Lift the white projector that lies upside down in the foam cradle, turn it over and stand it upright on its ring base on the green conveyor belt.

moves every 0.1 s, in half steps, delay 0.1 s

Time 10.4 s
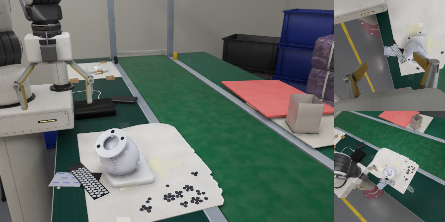C523 R429571423500600500595500531144

hold
R508500500502502494500
R518500501502504486500
R534502501503508474500
R550502502505510464500
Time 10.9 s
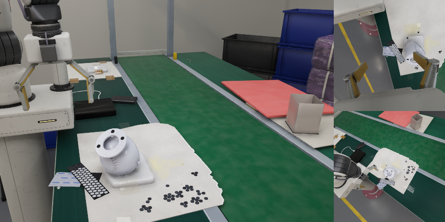C523 R430571423504600501595496530144

R562502502505514458500
R570500500503516454500
R572498500499520454500
R574498498497522456500
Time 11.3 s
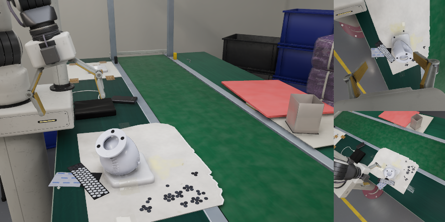C523 R441571423529596501594472521144

R572496498493522462500
R570496498491524468500
R568494500487524472500
R564496500483524479500
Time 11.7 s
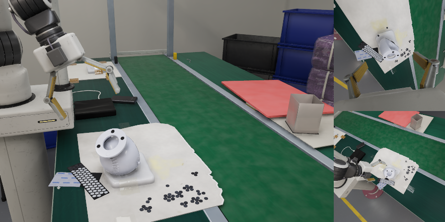C523 R451571423544590494589457513144

R562494500478524485500
R556494500472524493500
R550494504464524499500
R542494507460524501500
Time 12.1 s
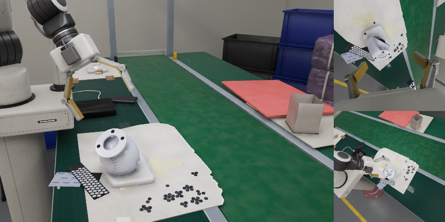C523 R461571423549584477587451507144

R532496513460526505500
R524500515464532509500
R519504517466534513500
R515510518471538517500
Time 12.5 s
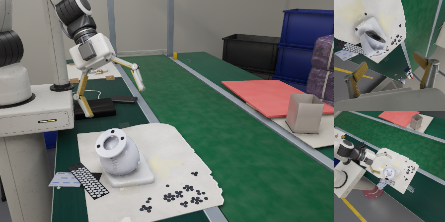C523 R466570425541578454589455503144

R511516518473538519500
R511520518477540521500
R509524518479540523500
R510526516481540525500
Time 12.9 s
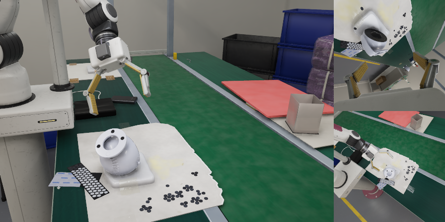C523 R468573428519573435593465488144

R510530514481540527500
R510534512481540527500
R512538512483540527500
R512540510483540525500
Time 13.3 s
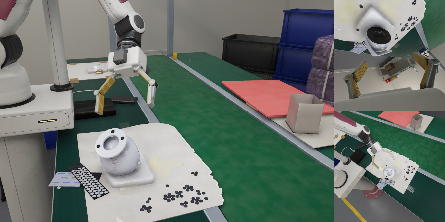C523 R470578430494567426593477471144

R512542508483540525500
R512544506483540527500
R514546506483540527500
R514546504485540526500
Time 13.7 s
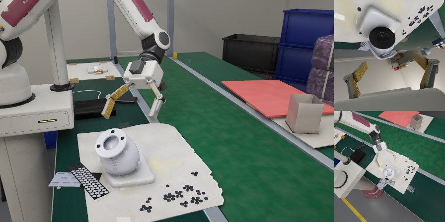C523 R472584431468558425587486452144

R514548504485540526500
R512548504485540524500
R510546504487536522500
R508540502487530518500
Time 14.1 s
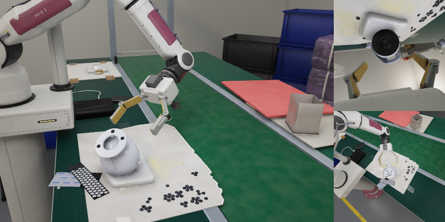C523 R474591431447547429577492437144

R508532502491524516500
R506524502492518512500
hold
hold
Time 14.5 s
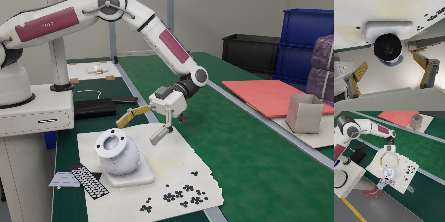C523 R475596432434538436568495427144

hold
hold
R490510490
R477520481
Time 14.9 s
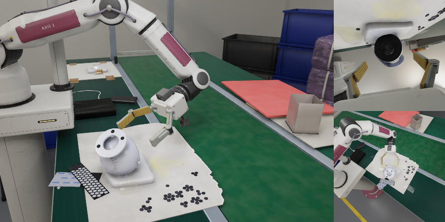C523 R475596431433538436568495427144

R461536463
R451546454502500500500
R453544453
R461536463
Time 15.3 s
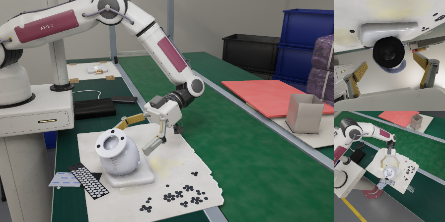C523 R469603425433538436568495427144

R473524475
R482516485
R490508490
hold
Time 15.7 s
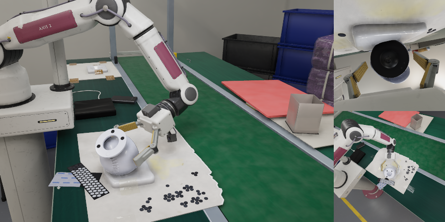C523 R465606422433538436568496427144

hold
R500502500500500500460
R500502500500500500460
R500500500500500500460
R500500500
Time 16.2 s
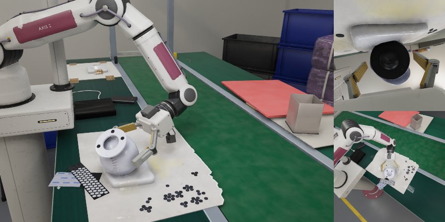C523 R465606422433538436568496427144

hold
R500500500500500500469
hold
hold
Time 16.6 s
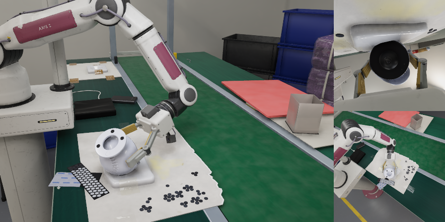C523 R465606422434538436568495427113

R500498500
R500488500
R500474500
R500452500
R500438500
R502436500
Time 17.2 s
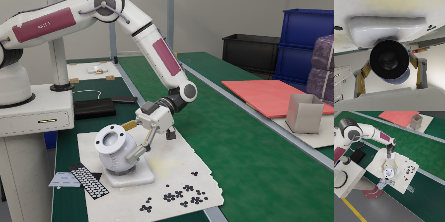C523 R465602422434539436568496427113

R500444500
R500462500
hold
hold
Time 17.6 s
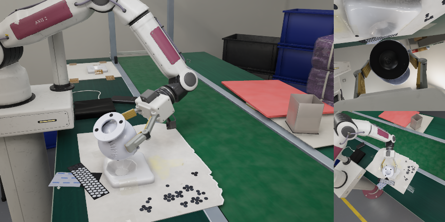C523 R465594422434539436568495427113

hold
hold
R508494500496504492500
R516488499493506482500
R530482499489510468500
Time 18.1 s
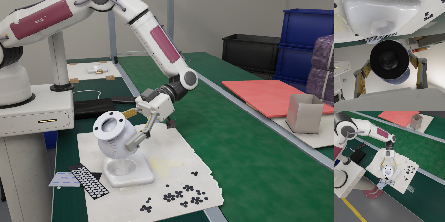C523 R465593421434539436567493426113

R538478499487512460500
R546480499485512454500
R550482498482514453500
R556486498482514453500
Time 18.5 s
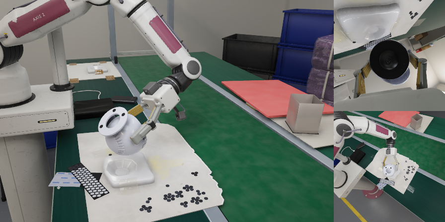C523 R471590421439548437559475423113

R558490498482514453500
R562492498484512452500
R562494498484512452500
R566496498484512450500
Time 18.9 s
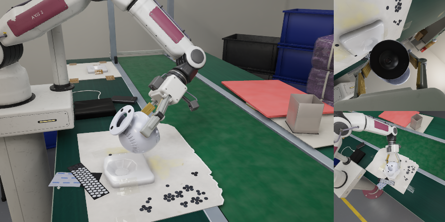C523 R480589421447557437544455423113

R566498496484514452500
R568500496484514452500
R570500496484514452500
R570502498484514452500
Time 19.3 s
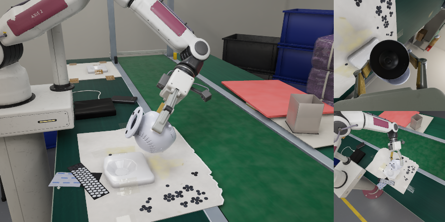C523 R491589420460564435522437425113

R570502498484514450500
R570502496484514450500
R572502496484514450500
R572502496484512452500
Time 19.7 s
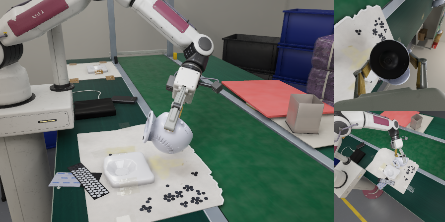C523 R502589419472568432498429430113

R574502498484512452500
R574502498484512450500
R574504498484512450500
R574504496484512450500
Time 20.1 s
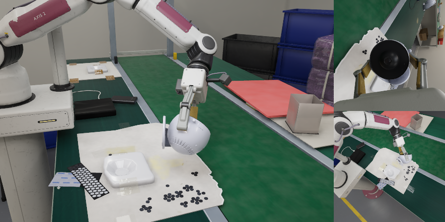C523 R513590419483568428477426436113

R572504496486512450500
R572502496486512450500
R572504496486512450500
R570504496486512450500
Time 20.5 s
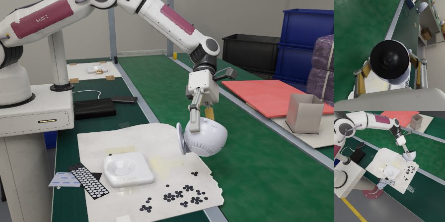C523 R524591418496565424453431444113

R570504496486510450500
R570506498486508450500
R568506498486508450500
R566506498486508448500
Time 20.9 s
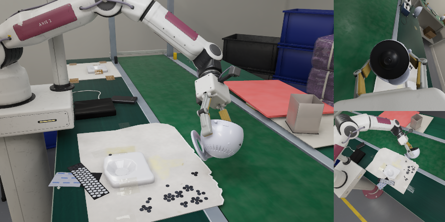C523 R535592417507558419433443453113

R564506496488508448500
R562508496488506448500
R560508496488506448500
R558510496488504448500
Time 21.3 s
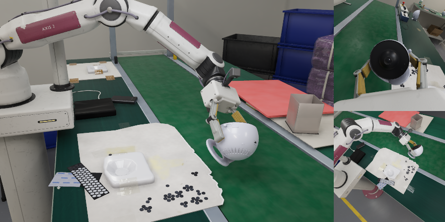C523 R545593417519549415418461459113

R554510496488504448500
R550510496490502448500
R546512499490502448500
R540514499490502448500
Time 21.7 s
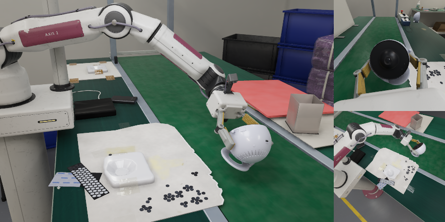C523 R554595416530536412408486463113

R536516499490502448500
R528518499490500448500
R522520499492500450500
R512528500493500460500
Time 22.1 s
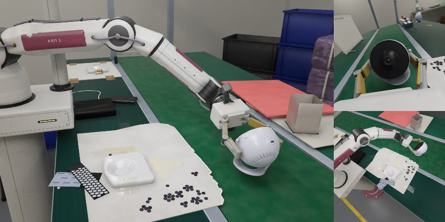C523 R559598416537522410407510464113

R506534500495500472500
R502536500
R500532500
R500522500
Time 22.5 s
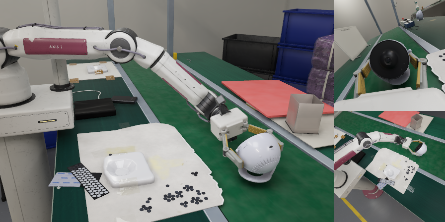C523 R560603416539516409409520464113

hold
hold
hold
hold
R500500500
